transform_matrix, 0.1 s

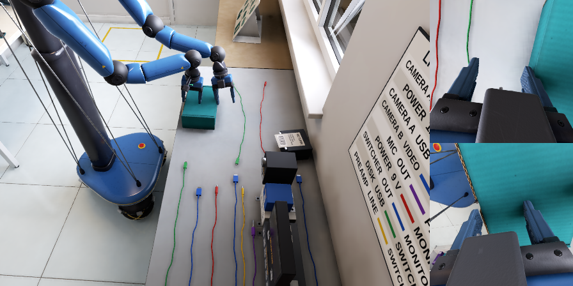R 479 0 835, -7 0 -100, 100 1 -7, 67. L 642 22 823, 23 -34 -91, -97 -1 -24, 69. Base. Camera 684 -1035 1720, -6 65 -75, 100 10 1
right matrix: -0.014 0.997 -0.074 0.479 1.000 0.014 0.000 0.000 0.001 -0.074 -0.997 0.835; gripper: 0.067
left matrix: -0.073 -0.970 0.230 0.642 -0.942 -0.009 -0.336 0.022 0.328 -0.242 -0.913 0.823; gripper: 0.069
base: 0.000 0.000 0.000

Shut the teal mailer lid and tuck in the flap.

right matrix: -0.014 0.996 -0.087 0.478 1.000 0.014 -0.001 0.000 0.001 -0.087 -0.996 0.832
left matrix: -0.075 -0.970 0.231 0.642 -0.942 -0.007 -0.336 0.022 0.327 -0.243 -0.913 0.823
